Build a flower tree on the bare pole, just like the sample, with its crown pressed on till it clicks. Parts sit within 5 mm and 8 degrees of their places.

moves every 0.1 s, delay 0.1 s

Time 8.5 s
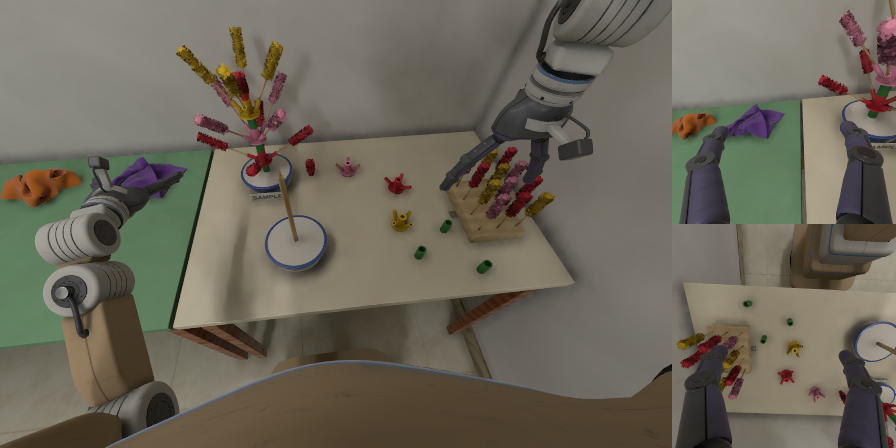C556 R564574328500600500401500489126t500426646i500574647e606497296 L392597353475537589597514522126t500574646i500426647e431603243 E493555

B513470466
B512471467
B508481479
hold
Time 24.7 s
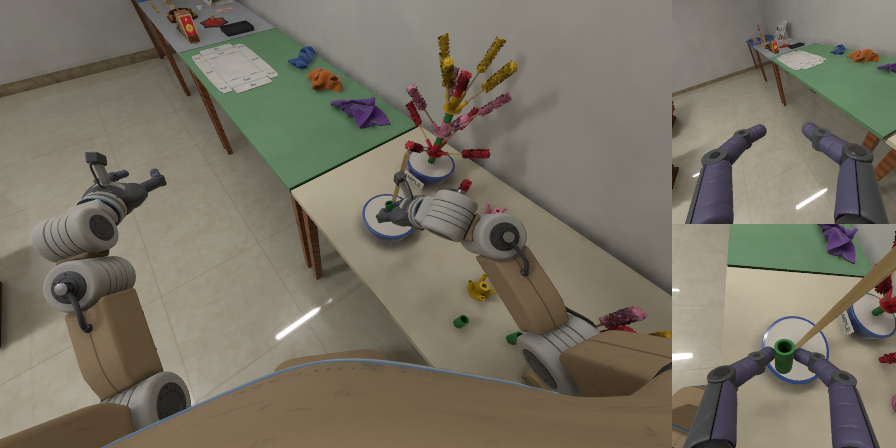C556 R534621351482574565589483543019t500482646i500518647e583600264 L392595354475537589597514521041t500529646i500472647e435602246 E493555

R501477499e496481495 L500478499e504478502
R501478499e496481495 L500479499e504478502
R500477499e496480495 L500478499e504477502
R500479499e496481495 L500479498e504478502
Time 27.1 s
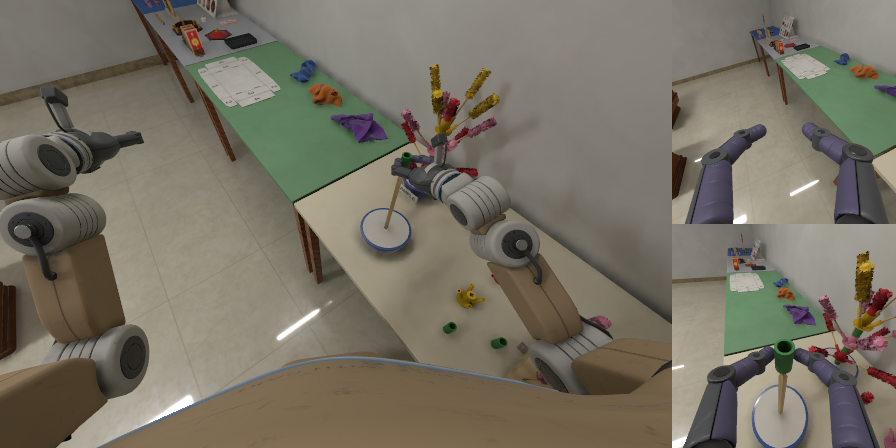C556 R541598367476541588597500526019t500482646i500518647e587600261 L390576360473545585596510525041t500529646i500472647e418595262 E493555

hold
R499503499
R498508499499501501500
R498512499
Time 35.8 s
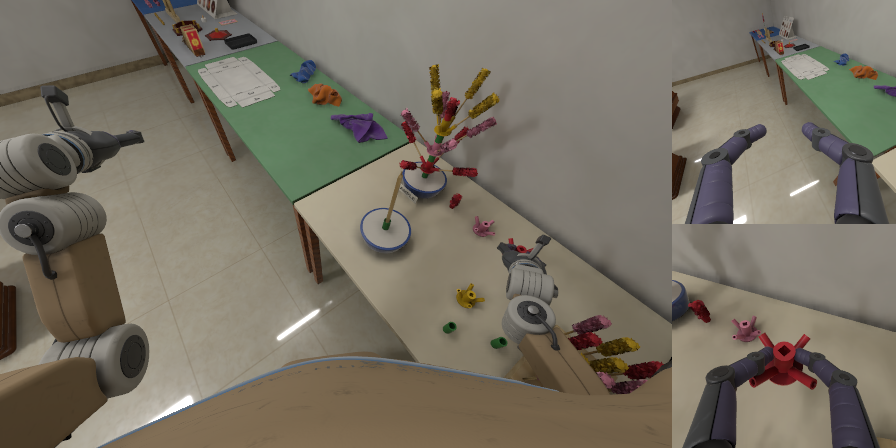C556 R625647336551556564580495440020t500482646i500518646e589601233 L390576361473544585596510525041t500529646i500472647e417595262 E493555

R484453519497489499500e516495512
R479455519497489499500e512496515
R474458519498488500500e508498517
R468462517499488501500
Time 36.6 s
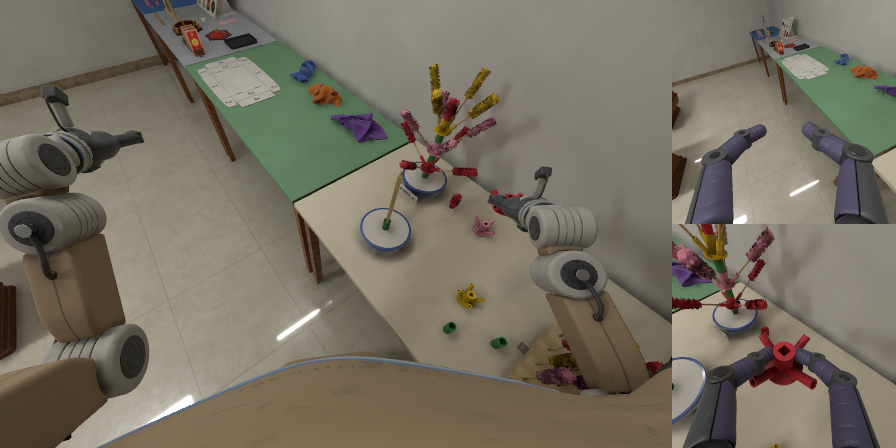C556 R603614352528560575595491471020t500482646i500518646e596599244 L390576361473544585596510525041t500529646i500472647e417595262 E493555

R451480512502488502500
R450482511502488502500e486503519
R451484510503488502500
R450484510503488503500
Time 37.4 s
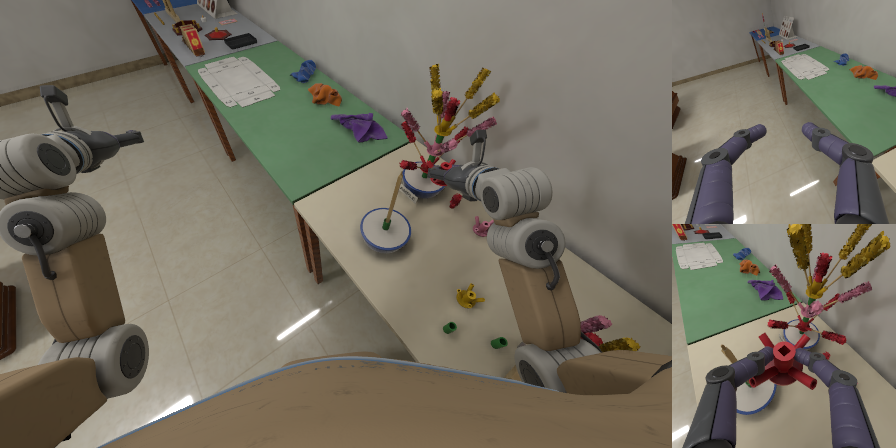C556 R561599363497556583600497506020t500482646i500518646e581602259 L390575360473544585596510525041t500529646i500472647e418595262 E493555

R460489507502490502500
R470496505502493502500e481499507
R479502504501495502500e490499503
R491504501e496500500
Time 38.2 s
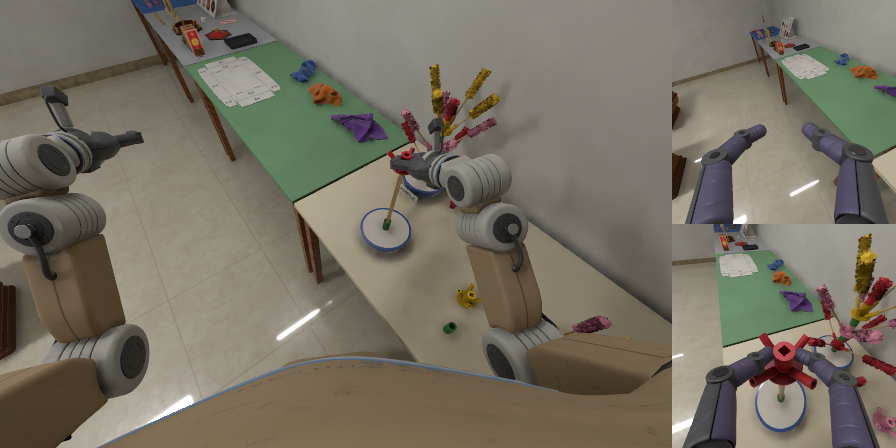C556 R541596367482553583598500521020t500482646i500518646e570601264 L390576360473545585596510525041t500529646i500472647e418595262 E493555

hold
R501499498
hold
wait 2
R501503499501499500500
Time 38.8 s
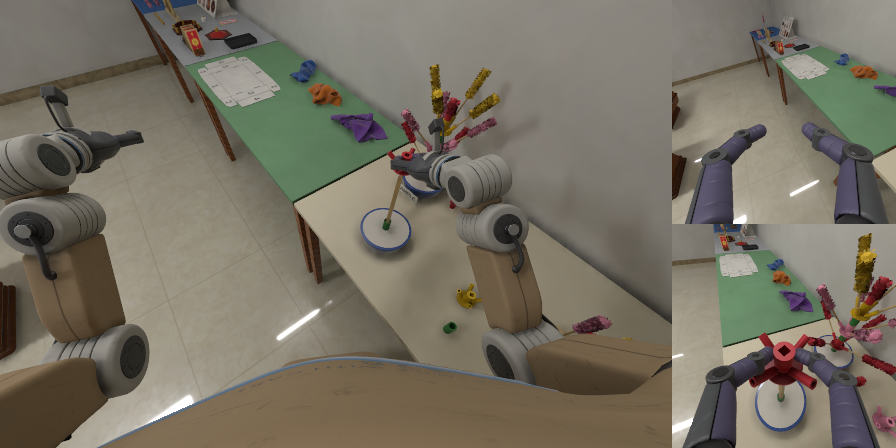C556 R541596367482553583598500521020t500482646i500518646e570601264 L390576360473544585596510525041t500529646i500472647e418595262 E493555

R501508499
R500512499
R500513499
R500515499
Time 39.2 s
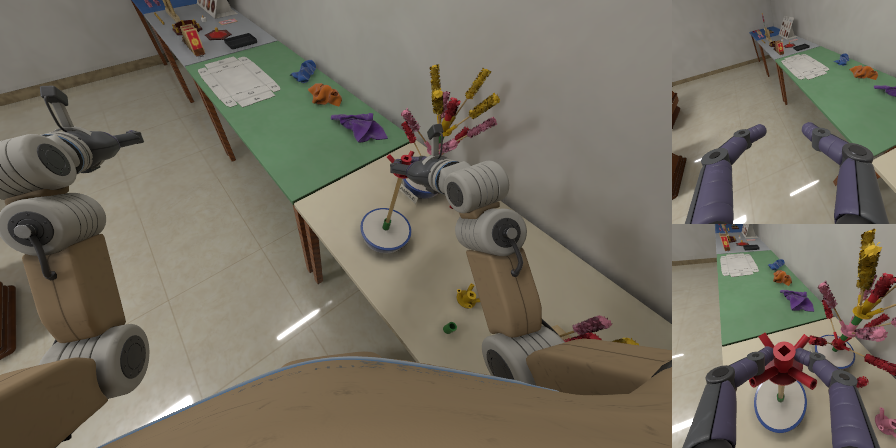C556 R541600367481553583598500522020t500482646i500518646e570602262 L390576360473544585596510525041t500529646i500472647e418595262 E493555

R501516499
R501519498
R500524498e507501493
R500531499
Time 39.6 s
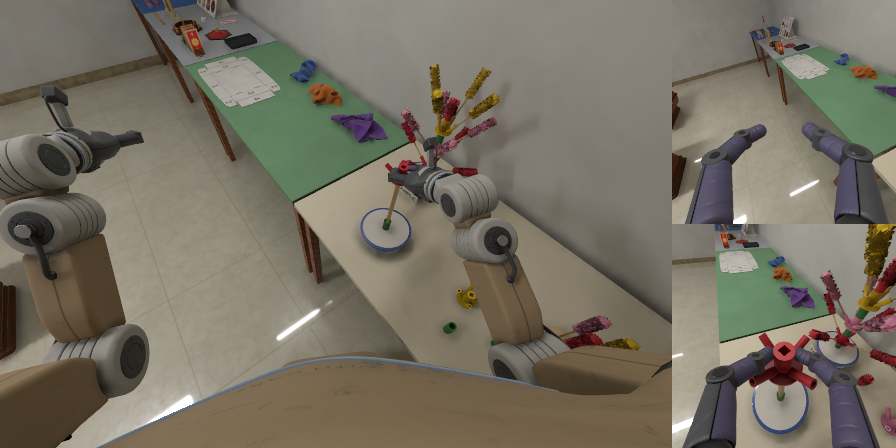C556 R541607367481553583598500522020t500482646i500518646e572603259 L390576360473545585596510525041t500529646i500472647e418595262 E493555

R501537499
R501542498
R500543498
R500544499
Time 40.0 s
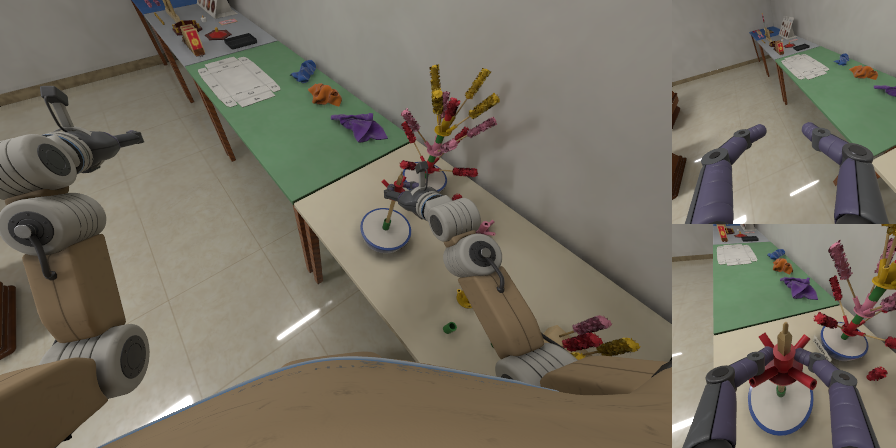C556 R541623367481553583598500522020t500482646i500518646e574603255 L390576360473545585596510525041t500529646i500472647e418595262 E493555

R501543499
R501541499e499500503
R500537498e499499506
R500530499
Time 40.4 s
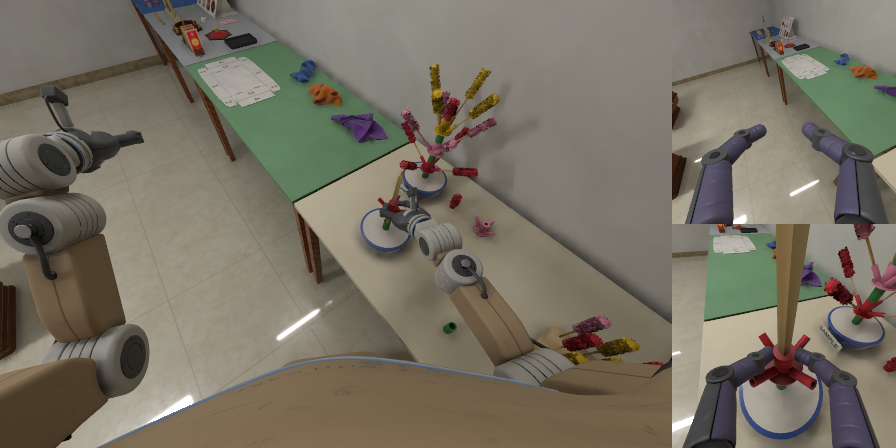C556 R541642367481553583598500522020t500482646i500518646e573604254 L390576360473545585596510525041t500529646i500472647e418595262 E493555

R500522499t500507498i500490497
R501512499t500502499i500497499
R501504499t500499500i500501500
Rt500497500i500503500
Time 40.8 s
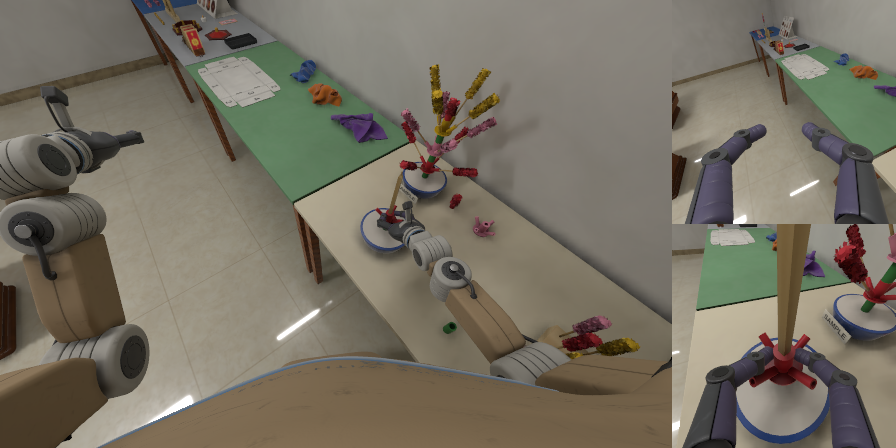C556 R541652367481552583598500522021t500481646i500518647e572603255 L390576360473545585596510525041t500529646i500472647e418595262 E493555

R500499499t500495500i500505500
Rt500490500i500510500
Rt500492500i500508500
Rt500496500i500505500
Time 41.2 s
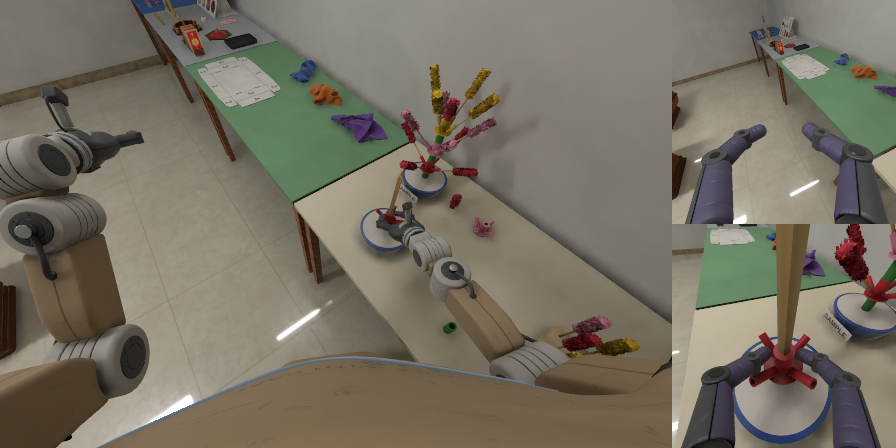C556 R541653367481553583598500522032t500475646i500524647e572603256 L390576360473544585596510525041t500529646i500472647e418595262 E493555

hold
R501496497t500501500i500499500
R502489491
R505482483
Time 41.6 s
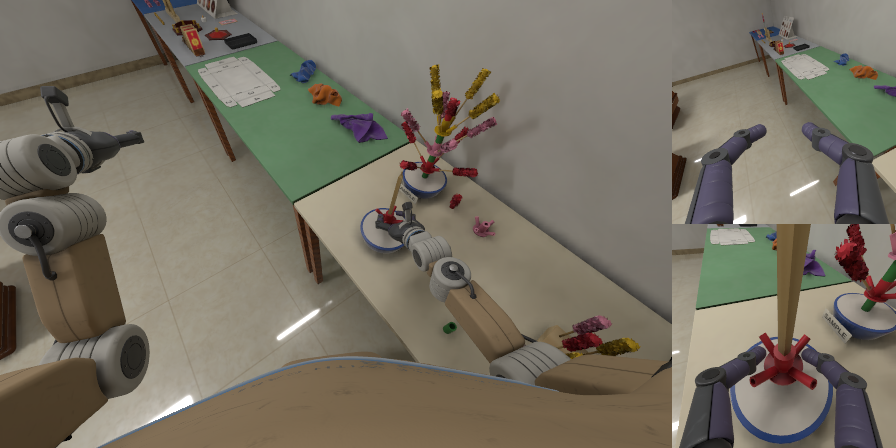C556 R541652367481553583598500522041t500471646i500528647e572603255 L390576360473545585596510525041t500529646i500472647e418595262 E493555

R508476475500499500500
R513478469500496500500
R523489464501489501500
R530502462501483501500
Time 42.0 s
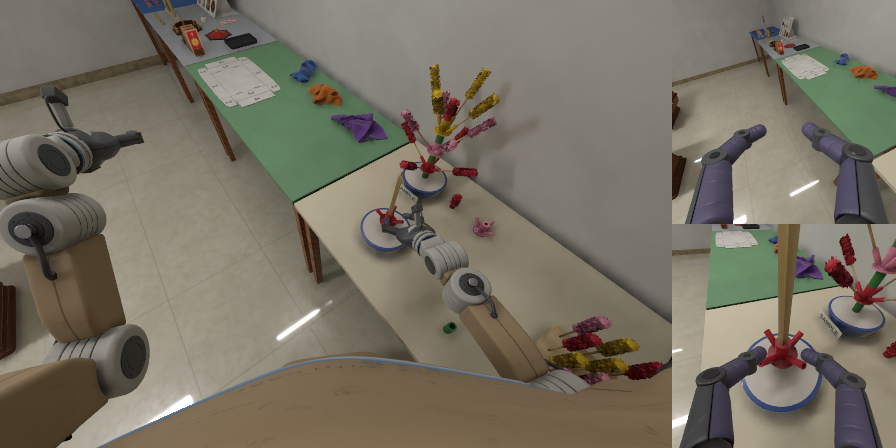C556 R545644357479553582597500524039t500472646i500527647e577604245 L390576360473544585596510525041t500529646i500472647e418595262 E493555

R533510461500481501500e559482483
R533513463500480501500
R532513464500480501500
R530512465500480501500
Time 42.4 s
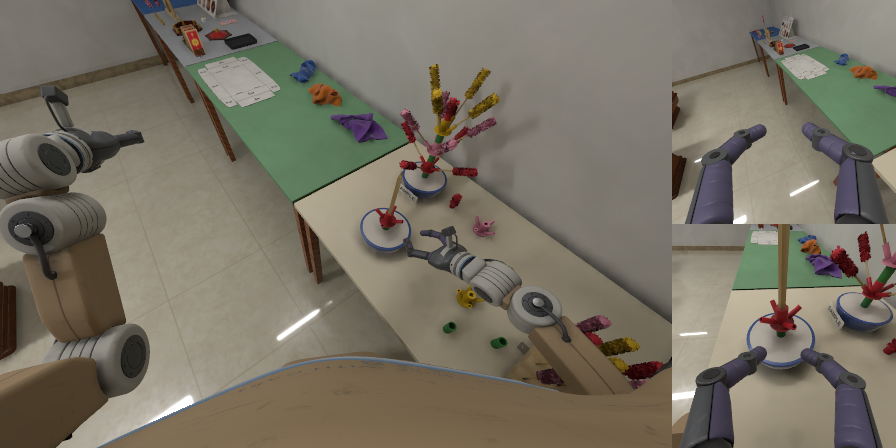C556 R556647342459552575588500548039t500472646i500527647e599597236 L390575361473544585596510525041t500529646i500472647e417595262 E493555

R528512466499480499500
R525510467499480498500
R522508469498480497500
R521507468498480497500
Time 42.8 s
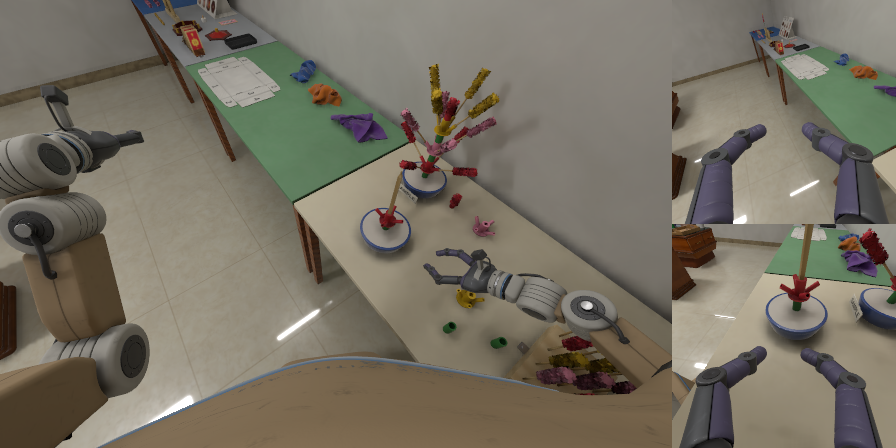C556 R568652327440553560571500571039t500472646i500527647e614587236 L390575361473544585596510525041t500529646i500472647e417595262 E493555

R520506470498481496500
R518505471498481496500
R516505472498481495500
R515505471498481494500
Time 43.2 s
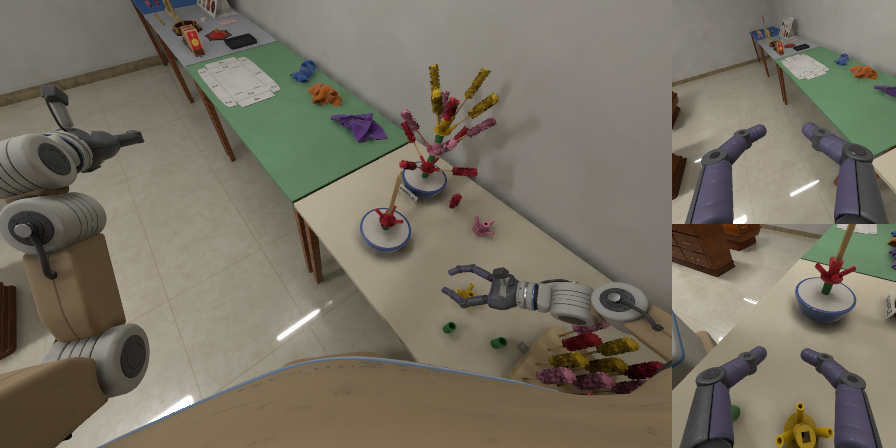C556 R576656314429558540548499588039t500472646i500527647e623579242 L390575361473544585596510525041t500529646i500472647e417595262 E493555

R514504472498482494500
R514503473498482494500
R513503472497481494500
R511503474497482494500
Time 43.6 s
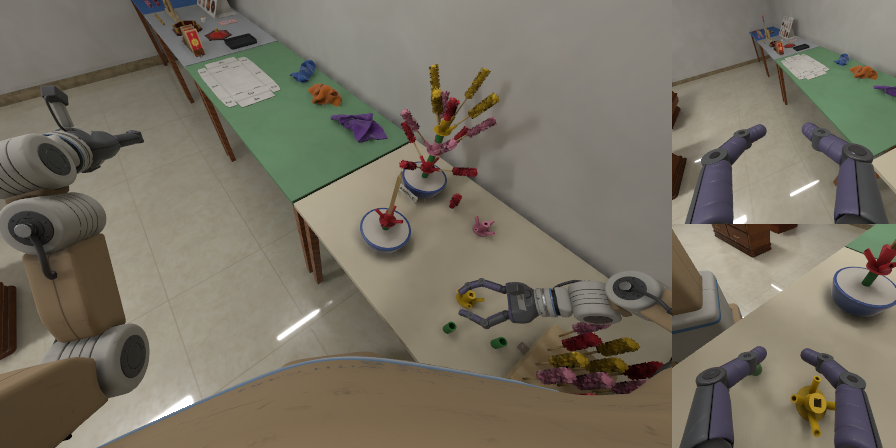C556 R582658302426565519523498597039t500472646i500527647e628573249 L390575361473544585596510525041t500529646i500472647e417595262 E493555

R509501479498486495500
R505500485499490497500
R502499492499495498500
R500499497500498499500
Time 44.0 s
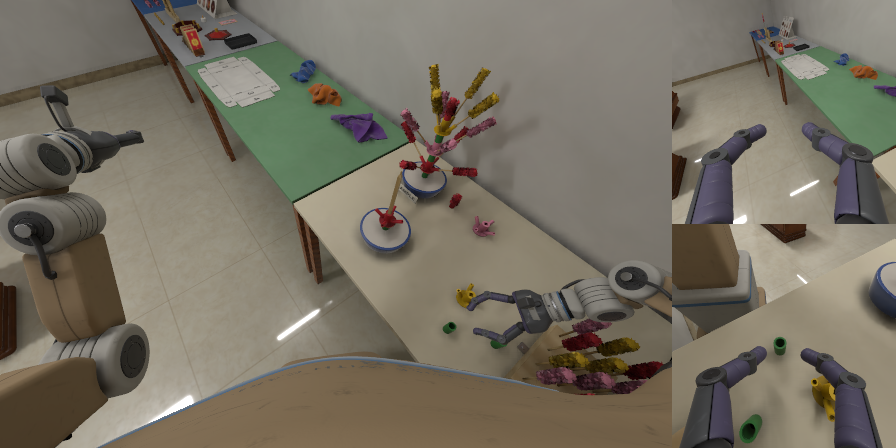C556 R586660292429570502502500600039t500472646i500527647e629570254 L390575361473544585596510525041t500529646i500472647e417595262 E493555

hold
hold
hold
hold
R497498499
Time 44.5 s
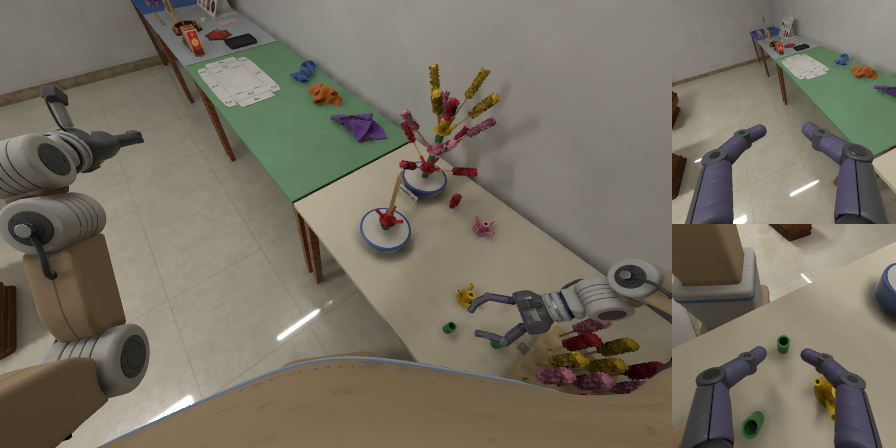C556 R587660292429571500500500600039t500472646i500527647e629570254 L390575361473544585596510525041t500529646i500472647e417595262 E493555

hold
hold
hold
R494506499t500502500i500498500
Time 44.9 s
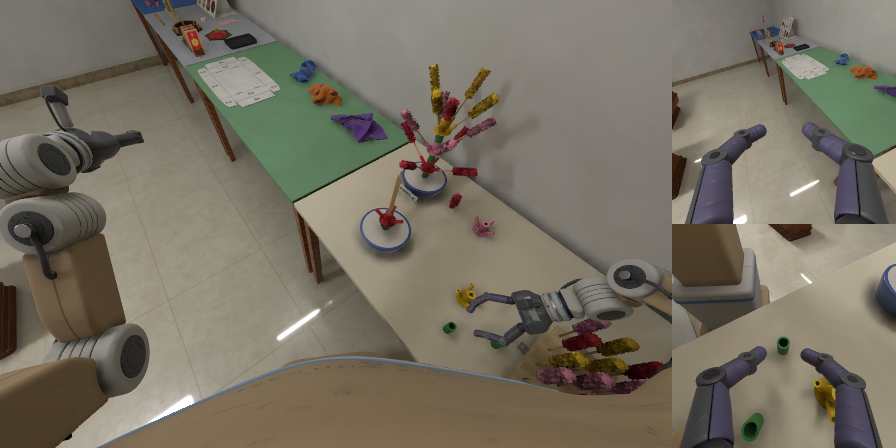C556 R586660292429571500500500600039t500472646i500527647e629570254 L390575361473544585596510525041t500529646i500472647e417595262 E493555

R490514499t500505498i500493498
R488519499t500503499i500497499
R488519499t500505499i500492498
R487520499t500499501i500502501
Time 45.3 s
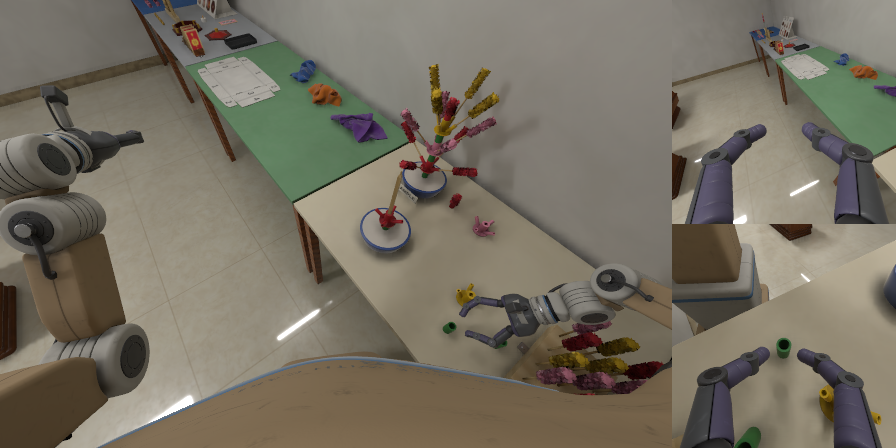C556 R582666292429570500501500600031t500475645i500523646e626574256 L390575361473545585596510525041t500529646i500472647e417595262 E493555

R487520499t500503501i500497501
R489517499t500503501i500498501
R491513499t500504500
R495507499t500501500i500499500
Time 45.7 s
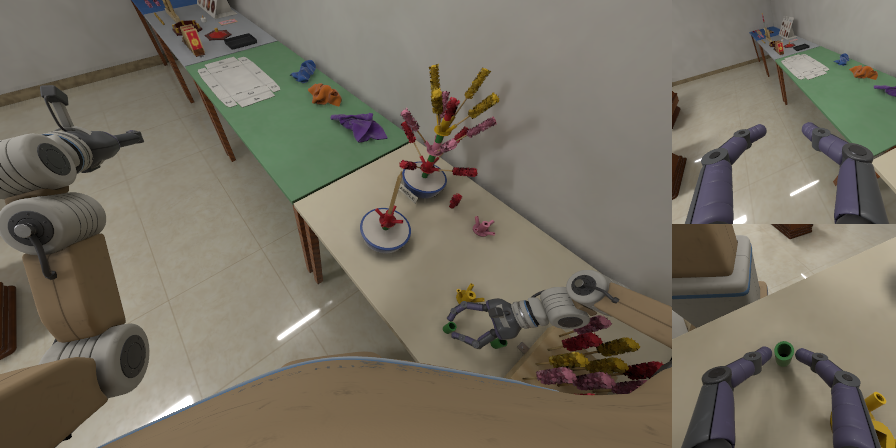C556 R578675292429570500500500600025t500479646i500520646e620580259 L390575361473544585596510525041t500529646i500472647e417595262 E493555

R498502499t500504499i500494499
Rt500502500i500498500
Rt500503499i500496499
Rt500506498i500492497
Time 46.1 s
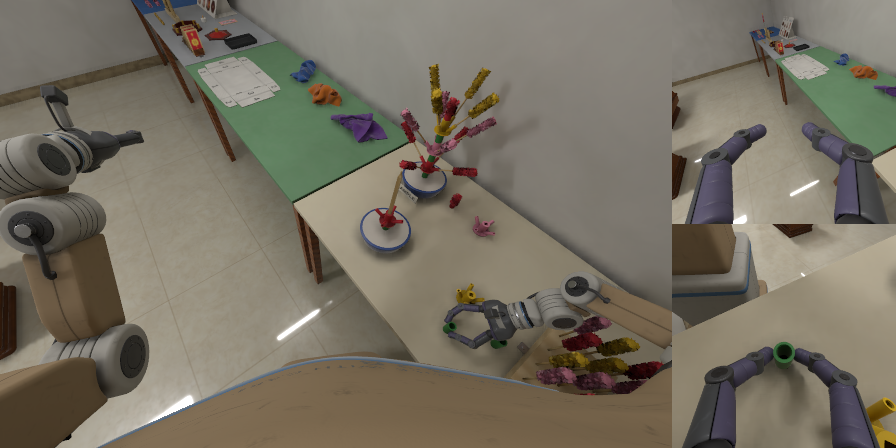C556 R577676292429571500500500600020t500481646i500518646e618582260 L390575361473544585596510525041t500529646i500472647e417595262 E493555

R499497499t500508497i500488496
R499488499i500489496
R499478499t500508498
R496467503500502500500
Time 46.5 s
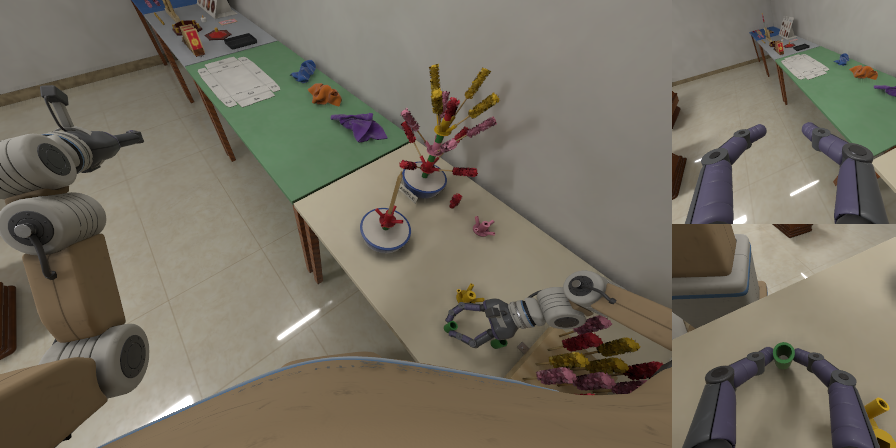C556 R577674292429571500500500600017t500482645i500516645e620581259 L390575361473544585596510525041t500529646i500472647e417595262 E493555

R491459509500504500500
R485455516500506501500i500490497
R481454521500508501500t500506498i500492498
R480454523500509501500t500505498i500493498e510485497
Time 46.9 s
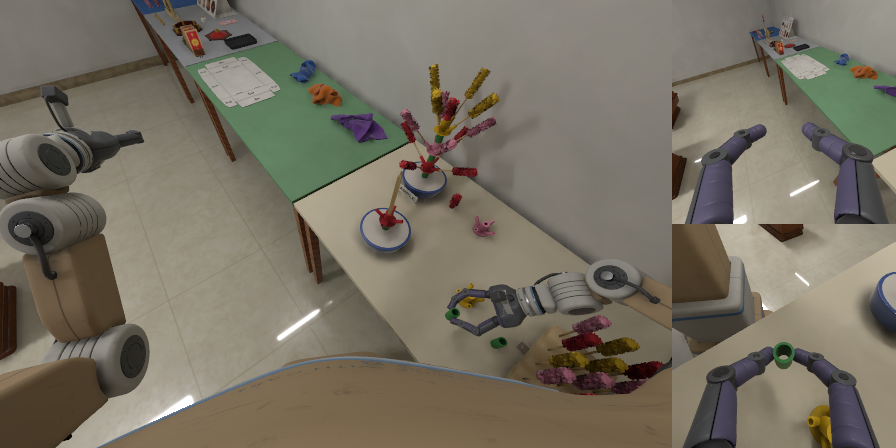C556 R573657298430571505507500600017t500482646i500516646e627574252 L390575361473544585596510525041t500529646i500472647e417595262 E493555

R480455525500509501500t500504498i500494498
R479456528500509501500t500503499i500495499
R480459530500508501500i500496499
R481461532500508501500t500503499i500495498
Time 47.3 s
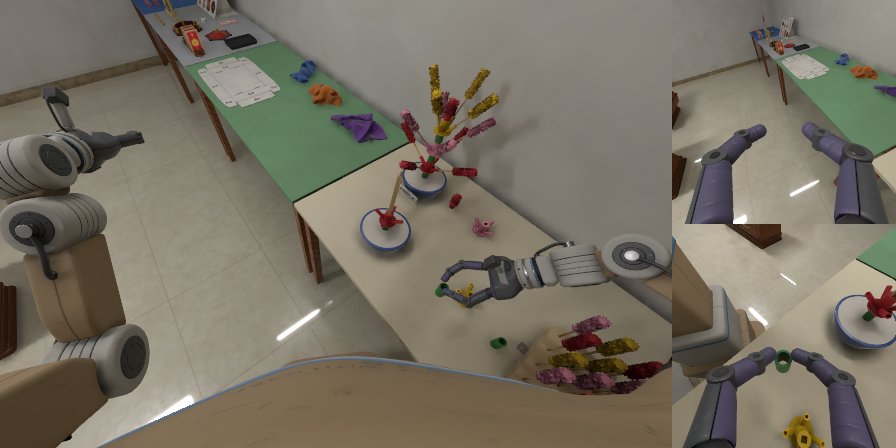C556 R564639309431571514520500598013t500484645i500514645e630569251 L390576361473544585596510525041t500529646i500472647e417595262 E493555

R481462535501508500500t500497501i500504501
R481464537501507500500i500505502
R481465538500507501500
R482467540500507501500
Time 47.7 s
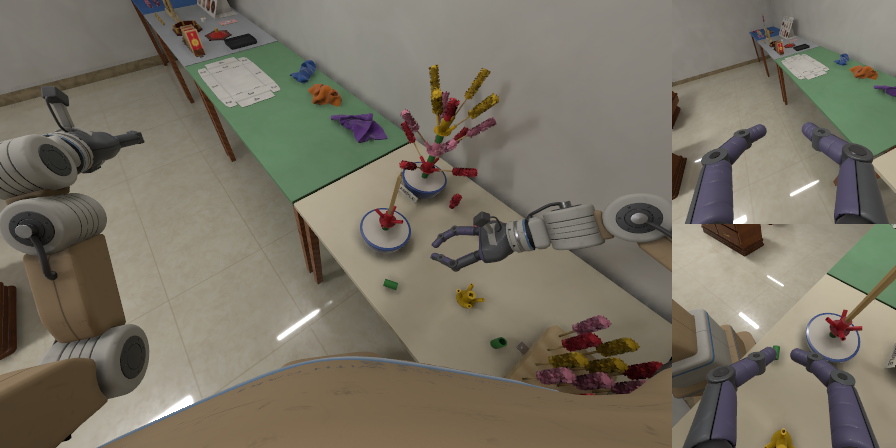C556 R557624325433571522531500595017t500483646i500516646e628569260 L390576361473544585596510525041t500529646i500472647e417595262 E493555

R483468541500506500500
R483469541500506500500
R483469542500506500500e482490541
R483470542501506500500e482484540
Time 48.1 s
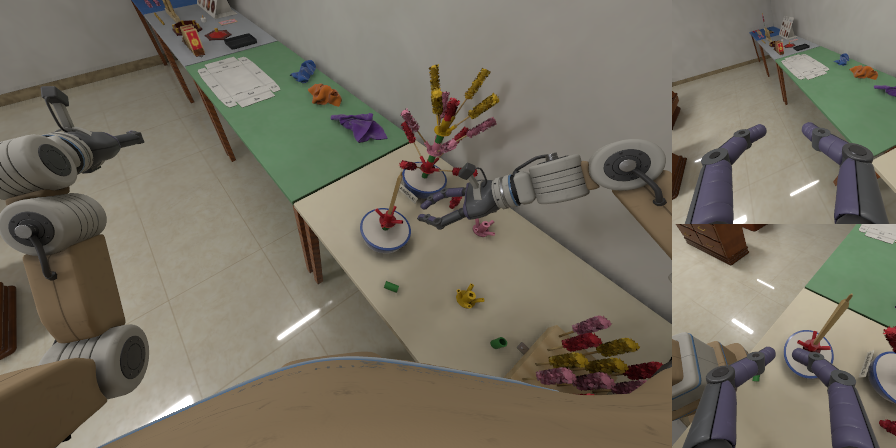C556 R550611343435570528540501592018t500482646i500517647e621570275 L390576360473545585596510525041t500529646i500472647e417595262 E493555

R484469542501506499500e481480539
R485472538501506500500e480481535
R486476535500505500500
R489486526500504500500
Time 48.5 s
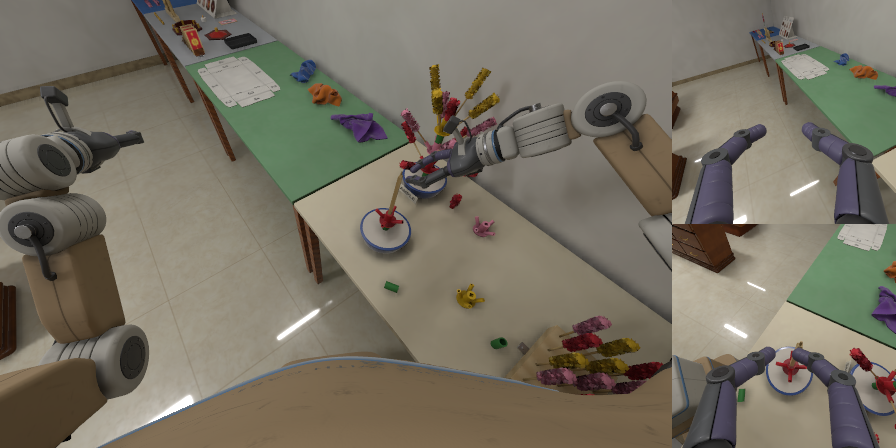C556 R544600361437571533547501588018t500482646i500517647e614563291 L390576360473544585596510525041t500529646i500472647e417595261 E493555

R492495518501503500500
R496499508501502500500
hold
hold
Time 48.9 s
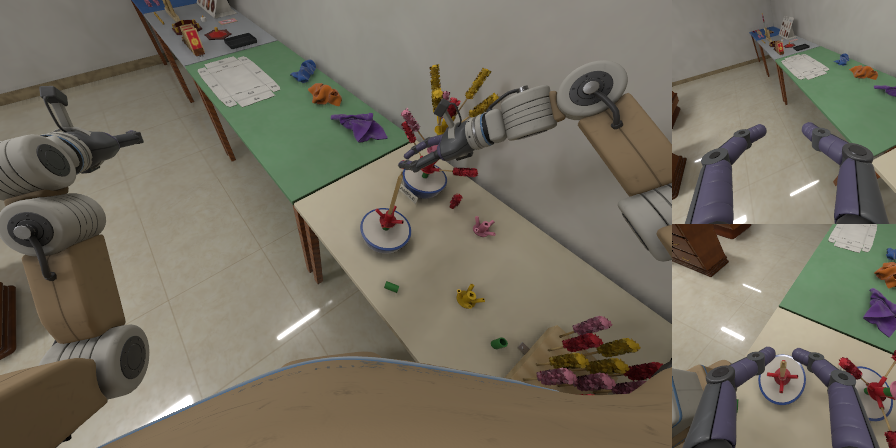C556 R541598368438571535550501587018t500482646i500517647e608560297 L390576360473544585596510525041t500529646i500472647e418595261 E493555

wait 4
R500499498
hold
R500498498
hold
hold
